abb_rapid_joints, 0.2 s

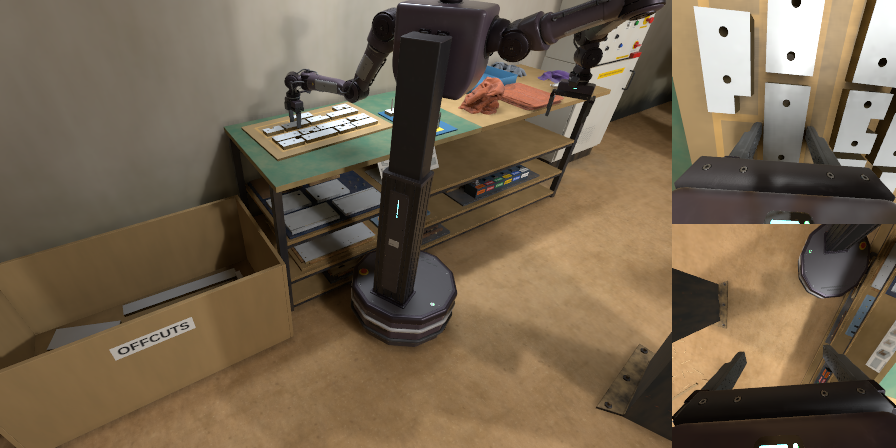R joints 14 119 -30 131 -62 13 123, 302 -412 1092, 0 0 -100, 0 100 0, 110. L joints 3 25 83 66 39 -91 36, 81 715 875, 0 0 -100, -37 -93 0, 63. Torso joints 866. Base. Camera -1300 -498 1635, 65 46 -61, 57 -82 0
T_ROB_R: MoveAbsJ [14.1,118.9,-29.8,130.6,-61.5,12.8,122.7], vmax, fine, tool0;
T_ROB_R: g_MoveTo 110.0;
T_ROB_L: MoveAbsJ [2.9,24.6,82.7,65.6,38.7,-90.5,36.0], vmax, fine, tool0;
T_ROB_L: g_MoveTo 63.0;
Set_torso [865.6];
Set_base [0.0,0.0,0.0];

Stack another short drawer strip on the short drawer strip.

T_ROB_L: MoveAbsJ [3.3,24.6,83.0,64.8,38.5,-89.6,36.0], vmax, fine, tool0;
T_ROB_L: g_MoveTo 23.0;
Set_base [-0.2,0.0,0.0];
